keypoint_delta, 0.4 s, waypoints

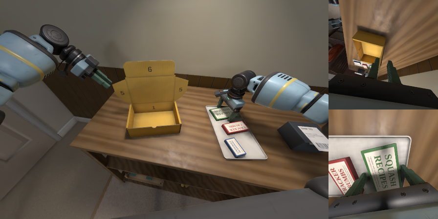R 343 460 425, 0 100 1, -22 -1 97, 95. L -259 276 434, 57 82 1, -9 5 99, 23. Base. Head -7 46. Camera 481, 0 72 70, 100 0 0

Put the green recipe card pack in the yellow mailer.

R502508493499501501499501501 L500501500
